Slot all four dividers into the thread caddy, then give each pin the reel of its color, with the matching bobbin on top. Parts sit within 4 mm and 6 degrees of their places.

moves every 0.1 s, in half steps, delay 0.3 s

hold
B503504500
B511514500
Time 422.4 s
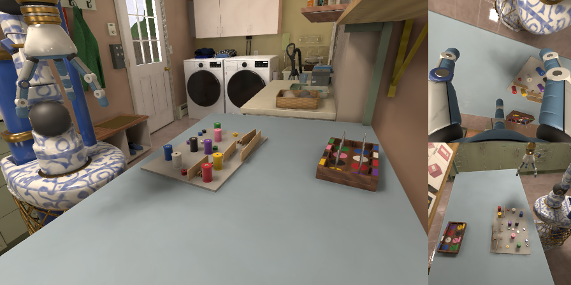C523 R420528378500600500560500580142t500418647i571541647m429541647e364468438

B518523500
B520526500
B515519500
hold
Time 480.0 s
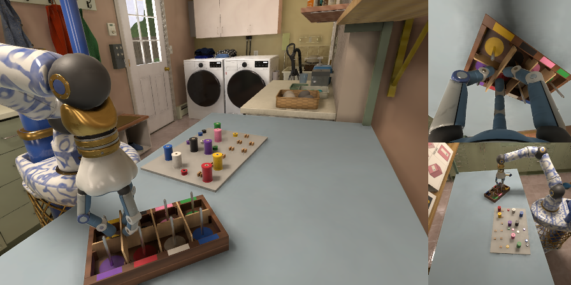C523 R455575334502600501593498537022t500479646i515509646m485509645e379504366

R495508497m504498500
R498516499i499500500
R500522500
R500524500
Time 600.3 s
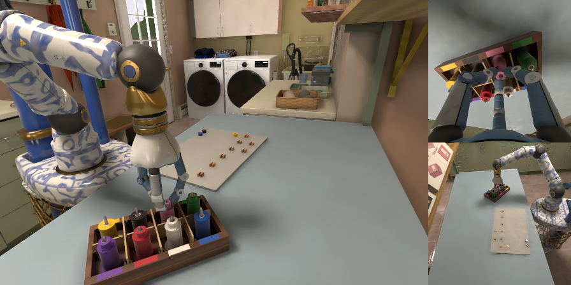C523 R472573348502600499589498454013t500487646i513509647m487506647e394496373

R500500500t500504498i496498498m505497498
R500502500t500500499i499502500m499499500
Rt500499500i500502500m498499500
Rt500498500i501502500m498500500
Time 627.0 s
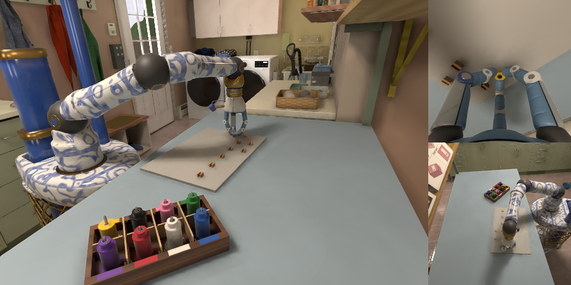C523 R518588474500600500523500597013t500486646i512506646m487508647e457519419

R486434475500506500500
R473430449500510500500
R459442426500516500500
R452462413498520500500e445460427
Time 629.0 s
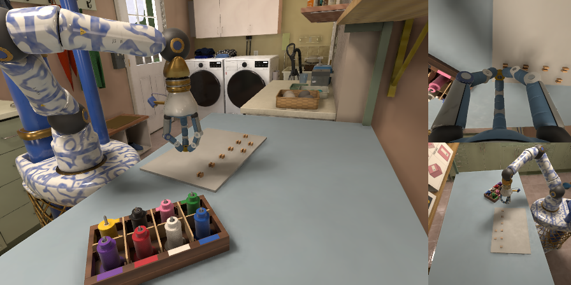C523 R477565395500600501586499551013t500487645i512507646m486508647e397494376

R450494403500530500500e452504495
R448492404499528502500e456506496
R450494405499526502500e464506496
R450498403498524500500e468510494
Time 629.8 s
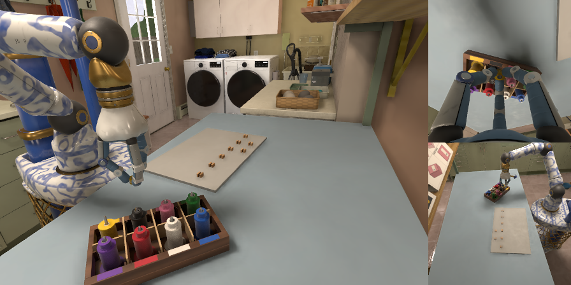C523 R454563353500600501600499509013t500487645i512507646m486508647e375496373

R489518480
hold
R500500502
hold
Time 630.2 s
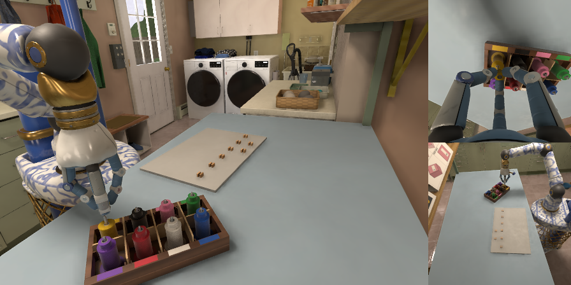C523 R446567338501600501600499498013t500487645i512507646m486508647e371500370

hold
hold
R500502502502502500500
R501506504
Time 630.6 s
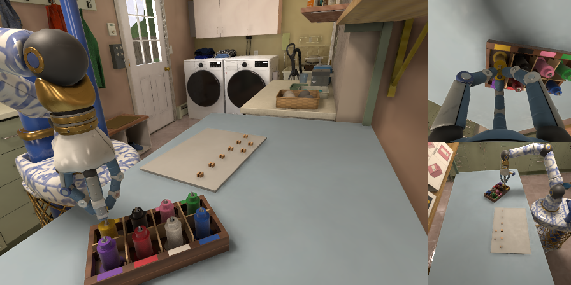C523 R446568337500600500600500498013t500487645i512507646m486508647e371500370

R500512502502500501500
R500520502
R500522500
R500518500
R500514500t499510495i485494492m518491489
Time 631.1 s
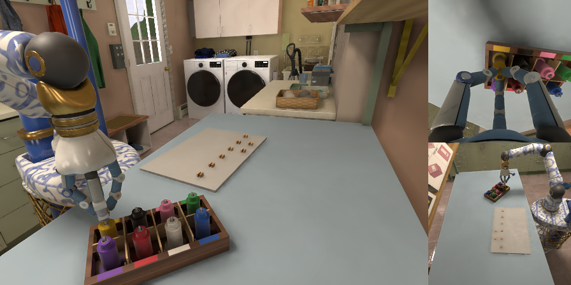C523 R446569338500600501600500497013t500487645i512507646m486508647e371501369

R500510500
hold
hold
R500502500t500508497i488495494m514492493
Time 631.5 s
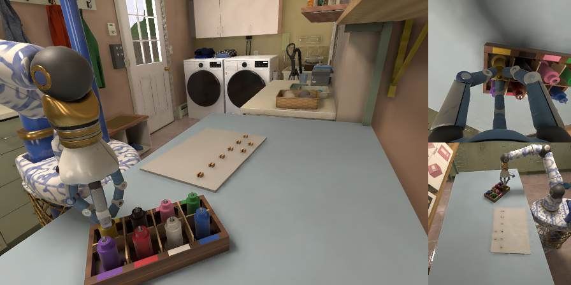C523 R446573338500600502600500498013t500487645i512507646m486508647e371502368

Rt500503499i496498498m505497498
Rt500499500i500501500m499500500
Ri501501500m499501500
Rt500499499i501501500m498501500
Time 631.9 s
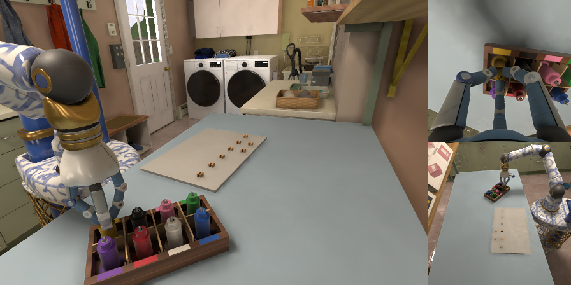C523 R446574338500600502600500497013t500486646i512507646m486508646e371502368

R500498500t500498499i501501499m498501500
R500480500t500494500i505504500m494503500
R500454502t500487501i511507500m489506500
R497428505t500484501i514509501m487508500e498478517
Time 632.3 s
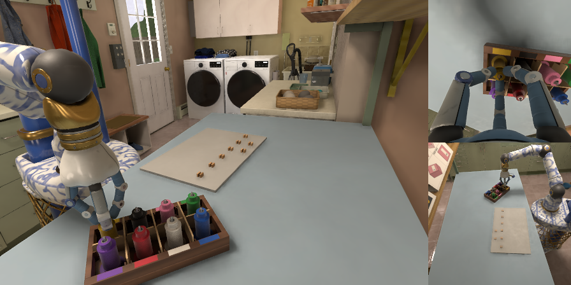C523 R446574338500600502600500498017t500484646i514508646m485509646e371502368

R493410512m490506500e496472524
R480412529t500493500i507504500e482464537
R468422553e466458547
R455438569e454460555
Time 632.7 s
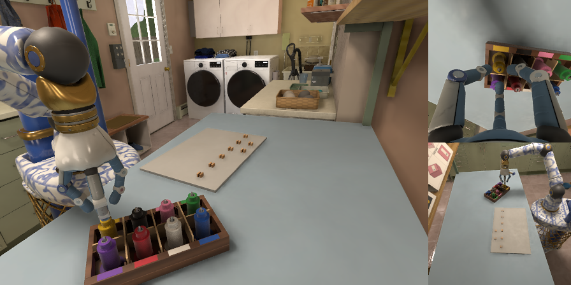C523 R446565338500600502600500497038t500473646i523513646m476514646e371499370

R449452576e444464559
R448466581e444472559
R449476578e445480553
R460484563
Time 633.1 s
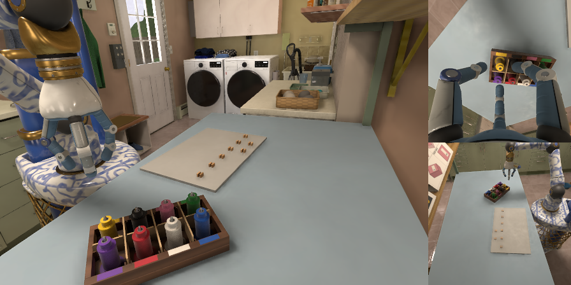C523 R439547348501600501600499498052t500466646i529517646m471517646e364490380

R470490546
R483496525
hold
hold
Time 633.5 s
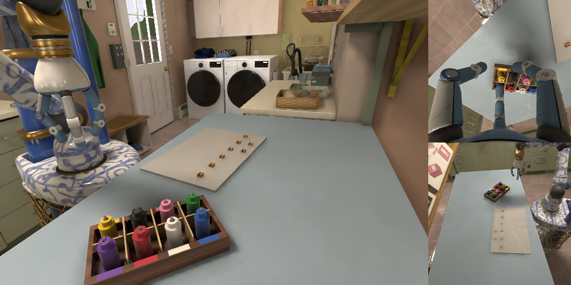C523 R429541364501600501600499498052t500466646i529517646m471517646e352486392

R500500500
hold
hold
hold
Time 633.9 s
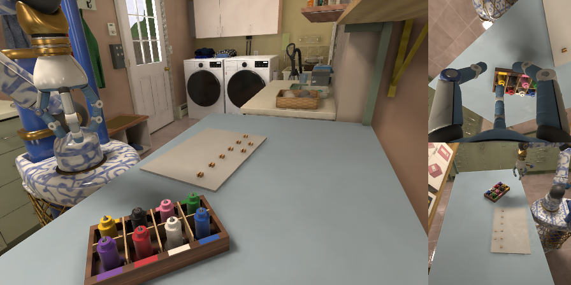C523 R427541367501600501600499498052t500466646i529517646m471517646e350485393

hold
hold
hold
hold
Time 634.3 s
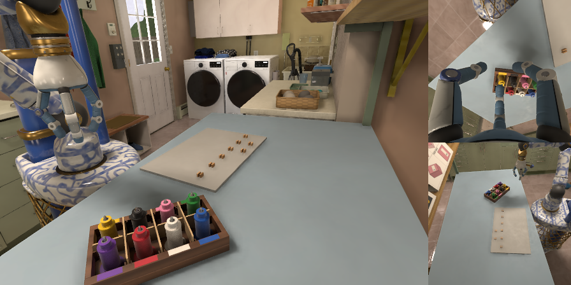C523 R427541367501600502600499498052t500466646i529517646m471517646e350486393

hold
hold
hold
hold
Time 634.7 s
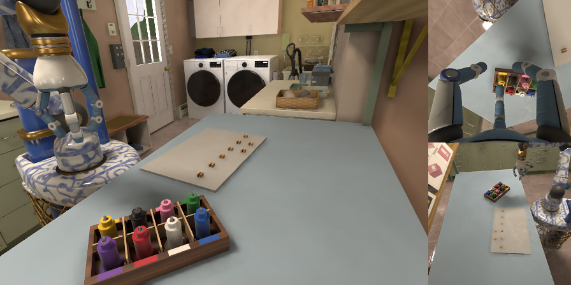C523 R427541367501600502600499498052t500466646i529517646m471517646e350486393

done
